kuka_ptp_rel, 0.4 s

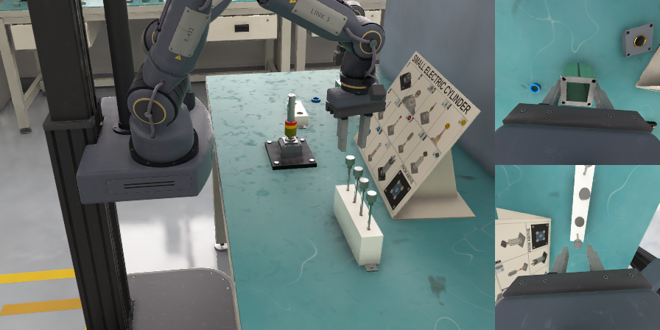R joints 16 23 11 97 -28 61 -93, 460 -303 184, 0 0 -100, -98 -20 0, 35. L joints 9 55 10 63 -31 65 12, 615 261 93, 0 0 -100, 4 -100 0, 57. Torso joints 529. Base. Camera 136 -1270 680, 9 87 -48, 99 -11 -1

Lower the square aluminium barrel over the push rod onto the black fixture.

R: PTP_REL {A1 -0.04, A2 -0.04, A3 0.03, A4 -0.10, A5 0.03, A6 0.16, A7 -0.01}
L: PTP_REL {A1 -4.84, A2 -9.42, A3 1.90, A4 12.58, A5 -0.37, A6 0.05, A7 8.08}
L: GRIP(46.8)
SET_torso({t1 -0.9})
